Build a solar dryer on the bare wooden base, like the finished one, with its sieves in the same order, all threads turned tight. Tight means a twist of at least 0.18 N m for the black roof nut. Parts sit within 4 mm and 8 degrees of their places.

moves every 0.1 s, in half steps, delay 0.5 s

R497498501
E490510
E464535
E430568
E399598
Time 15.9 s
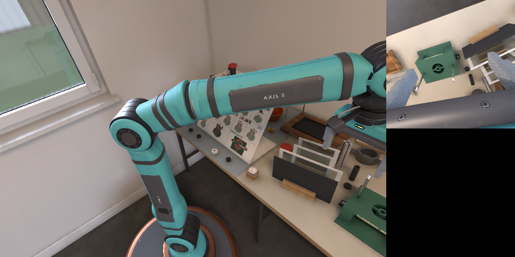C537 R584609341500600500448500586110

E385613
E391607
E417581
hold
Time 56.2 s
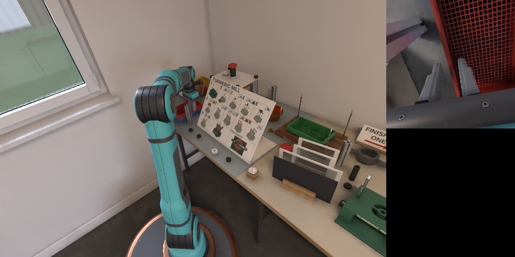C537 R475678529500600500440500580024

R500498497500500500494
hold
R498496499500500500496
hold
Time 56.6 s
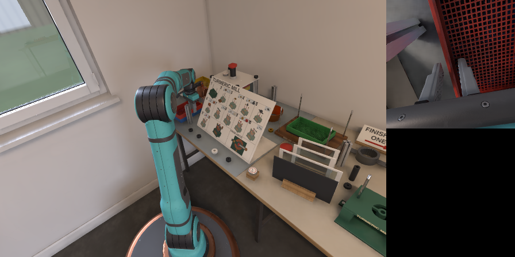C537 R475680529500600500440500580022

R500496497500500500497
R500498497
hold
hold
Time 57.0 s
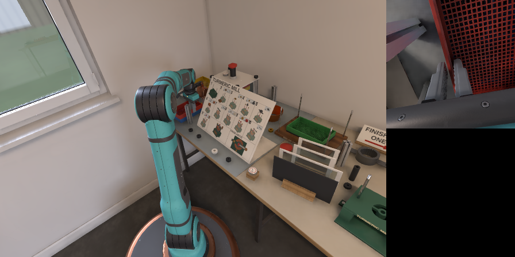C537 R475680529500600500440500580006

R500484497
R498472499
R497458508
R491454518503502500500
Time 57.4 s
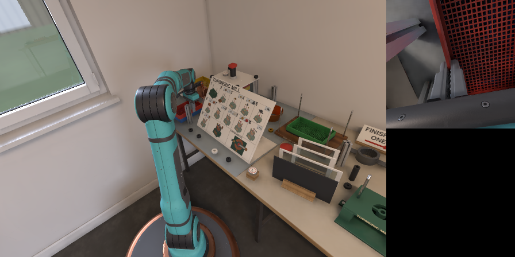C537 R475680529500600500440500580003

R488462533500510500500
R481470546500522500500
R477482562500542500500
R470486577502558501500
R469490586502572501500
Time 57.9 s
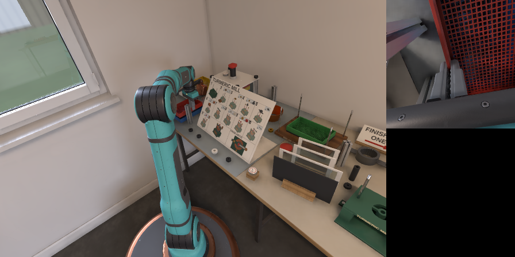C537 R475674530500600500440500580003

R467492588502580501500
R468496586500586500500
R468496585500588500500
R468498586500588500500
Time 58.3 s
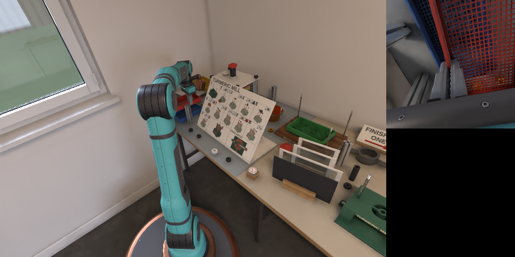C537 R471670540500600500459500591003

R467498587500588500500
R468500587502586502500
R467500589503584501500
R467504583503574501500
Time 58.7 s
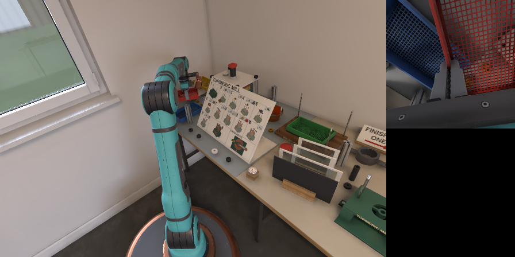C537 R466670556500600500508500600003

R470506578500562500500
R476510565500542500500
R481512553501524501500
R484516539502510501500
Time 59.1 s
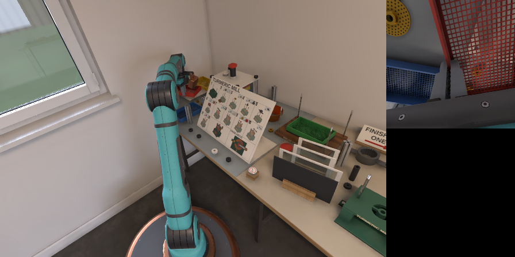C537 R460670572500600500558500582003

R489518524
R493514512
hold
hold
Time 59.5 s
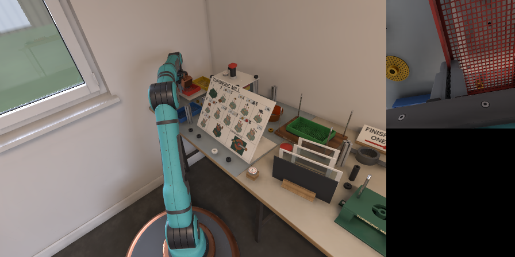C537 R455673585500600500580500560003

hold
hold
R500504497
R500512497
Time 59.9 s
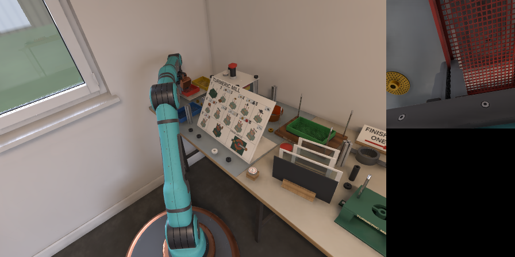C537 R454676589499600500581501559003

R500522497
R500526497
R500522497
R500514497
hold
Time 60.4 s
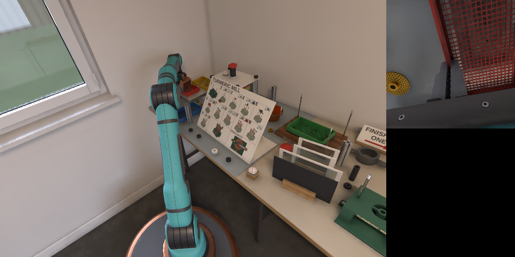C537 R454676589499600500581500559003

hold
hold
R498496499501500498521
hold
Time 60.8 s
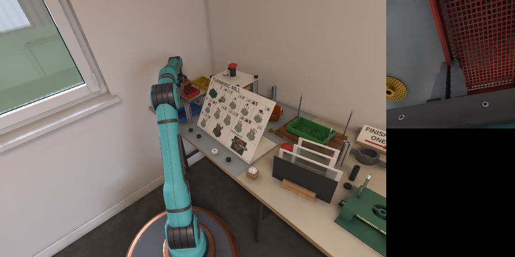C537 R454681589499600500581500559003

hold
hold
hold
hold
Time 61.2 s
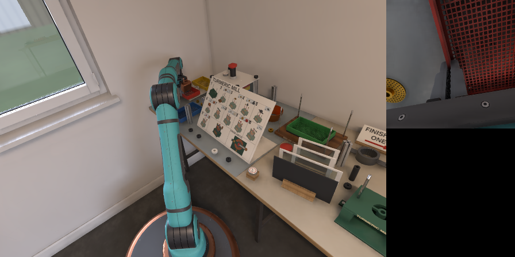C537 R454682589500600500581500559003

R500484497
R500470497
R501452496
R500446490
R500450480500494500500
R498462466500486500500
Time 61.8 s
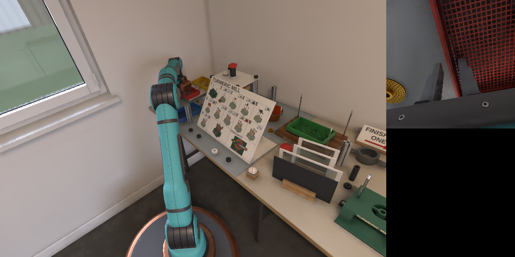C537 R454681589500600500581500559024

R499474452500466500500
R498482438500444500500
R498488426500420500500
R498492419500402500500
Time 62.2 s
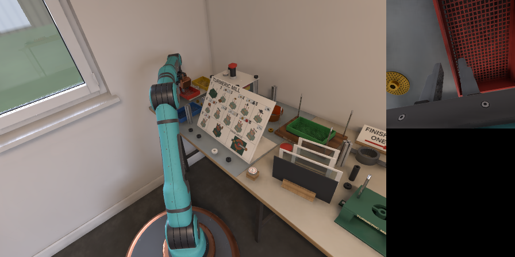C537 R454673588500600500580500560024

R498498417500392500500
R500500417500388500500
R499502416499388498500
R497504418500390498500
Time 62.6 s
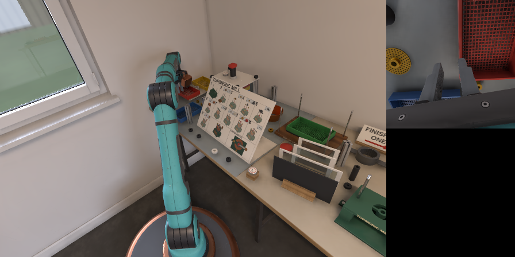C537 R454670578500600501559500581024

R497506420500402498500
R499510426500418500500
R500512438500444500500
R499514450500464500500
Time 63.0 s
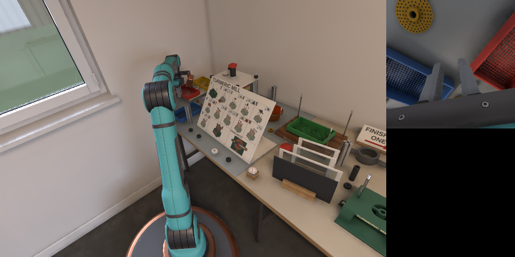C537 R454670564500600500496500600024

R499518461
R498520472
R500514483
R499506492500500500500
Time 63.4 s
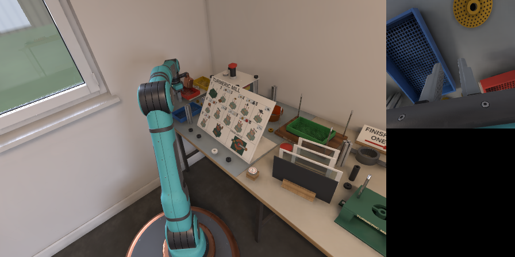C537 R453672551500600500446500584024

hold
hold
hold
R500508500
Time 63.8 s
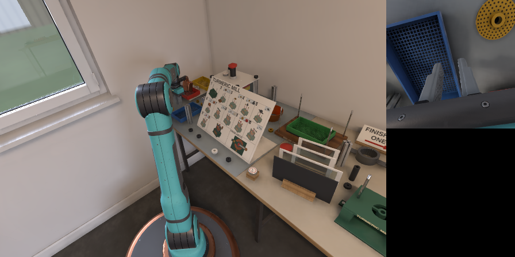C537 R453676546500600500440500580024

R499518502
R499536502
R499544502
R498542499
R500530497
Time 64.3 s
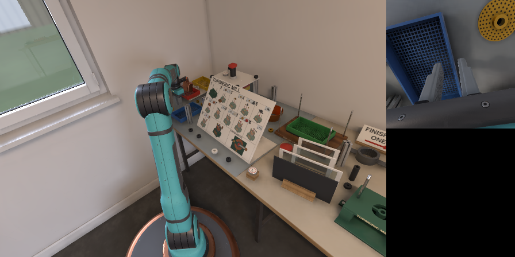C537 R453676545500600500440500580024

R500514497
hold
hold
R500496497500500500494
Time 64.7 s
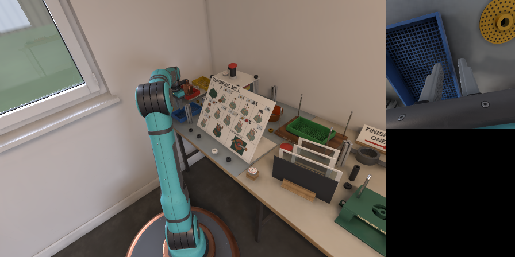C537 R453683546500600500440500580024

hold
R500496497500500500494
hold
R500498497500500500496
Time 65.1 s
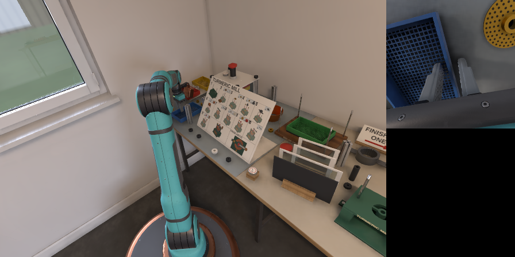C537 R453686546500600500440500580024

hold
R500498497502500501497
hold
hold
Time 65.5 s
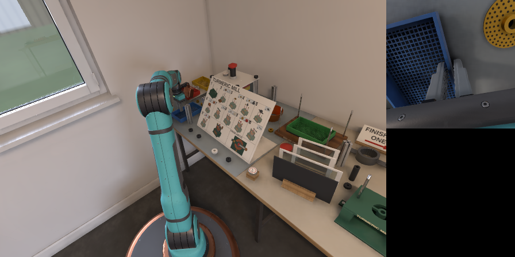C537 R453686546500600500440500580012

hold
R498484499
R498468499
R500438497
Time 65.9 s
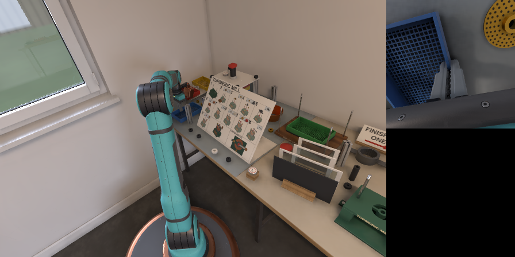C537 R453686546500600500440500580003

R500416497
R500394497
R498382499
R500376497498498499500
R500374497498496499500
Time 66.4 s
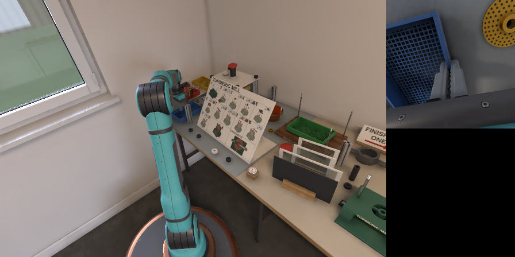C537 R453683546500600500440499580003

R501374496500492500500
R504374495500488500500
R511372489500484500500
R522372482500480500500
